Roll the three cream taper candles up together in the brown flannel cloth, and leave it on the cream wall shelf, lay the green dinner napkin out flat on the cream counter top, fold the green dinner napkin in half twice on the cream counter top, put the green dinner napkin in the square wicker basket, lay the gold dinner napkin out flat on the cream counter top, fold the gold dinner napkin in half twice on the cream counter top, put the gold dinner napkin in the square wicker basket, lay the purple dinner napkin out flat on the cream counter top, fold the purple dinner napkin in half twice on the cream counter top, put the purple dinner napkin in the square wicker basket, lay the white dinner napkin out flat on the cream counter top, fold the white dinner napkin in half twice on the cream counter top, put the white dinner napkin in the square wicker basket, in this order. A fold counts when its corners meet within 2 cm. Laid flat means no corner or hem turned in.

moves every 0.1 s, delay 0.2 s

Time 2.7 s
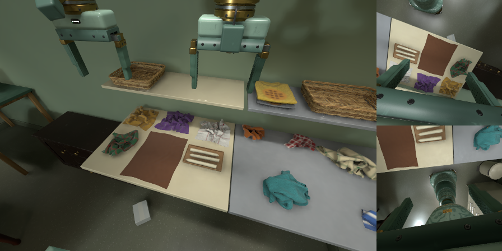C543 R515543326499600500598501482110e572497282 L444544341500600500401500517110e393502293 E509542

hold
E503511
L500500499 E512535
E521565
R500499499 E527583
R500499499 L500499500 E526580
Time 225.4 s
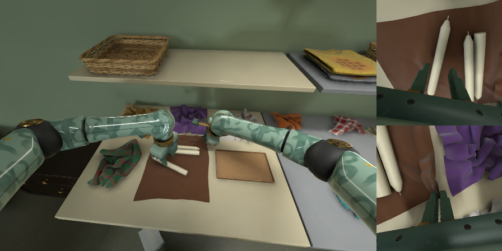C546 R519644368484588544509456590006e575575292 L474640333500600500549500587037e409570306 E506546

hold
L500503499
L501506499
L501510498
L500513498500499500500
L500514498
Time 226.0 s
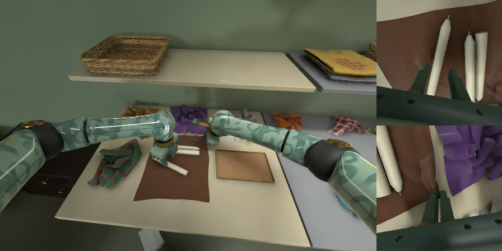C546 R519644368484588544509456590006e575575292 L475641332500600500549500587037e409571306 E506546

L500514497
L500511498
L500507499
L500503499
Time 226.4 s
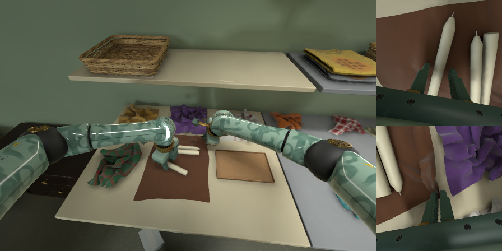C546 R519644368484588544509456590006e575575292 L475648331500600500548500588037e410574305 E506546

L500501499
hold
hold
L500499500500499500496
hold
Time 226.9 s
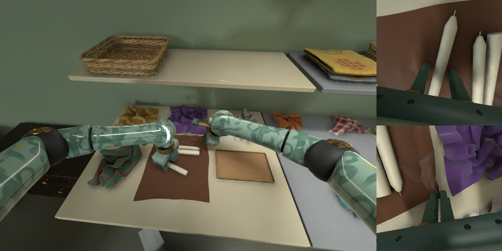C546 R519644368484588544509456590006e575575292 L475649331500600500548500588037e411576304 E506546

L500499500500500500496
hold
L500500499500500500496
hold
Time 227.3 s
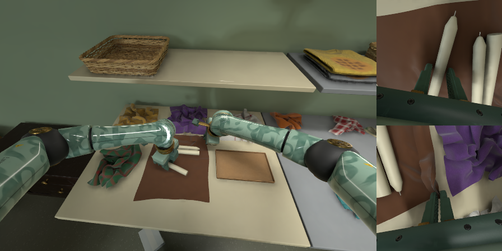C546 R519644368484588544509456590006e575575292 L475649331500600500547500588029e411576304 E506546

L500500499500500500496
L500499500
L500499500500500500496
hold
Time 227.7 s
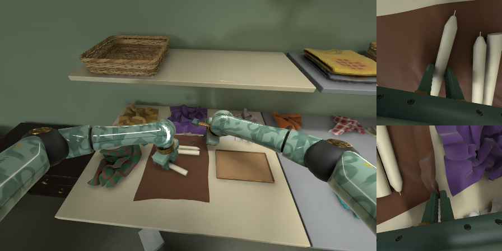C546 R519644368484588544509456590006e575575292 L475649331500600500547500588022e411576304 E506546

L500499499500500500496
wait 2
L500500500
hold
L500499500
L500496500
L501493500
L501492500
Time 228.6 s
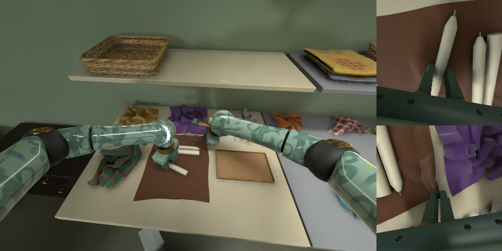C546 R519644368484588544509456590006e575575292 L475649331500600500547500588022e411576304 E506546

L502492500
L503494501500498500500
L504497502500495500500
L506499503500493500500
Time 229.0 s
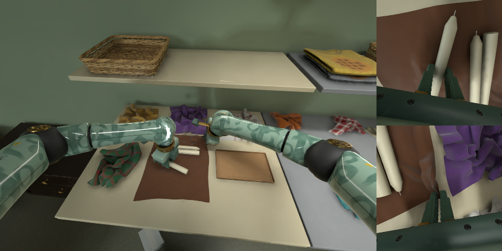C546 R519644368484588544509456590006e575575292 L475646332500600500547500588022e411574305 E506546

L508500504500491500500
L509500505500490500500
L509499506500490500500
L509499506501490500500
